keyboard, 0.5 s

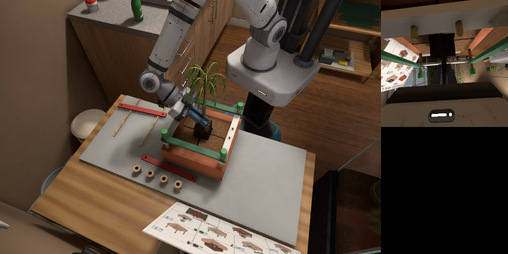R 39 615 459, 76 57 -31, 37 0 93, 11. Camera 797, -1 82 57, 100 1 0

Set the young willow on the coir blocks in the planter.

> f43 x11
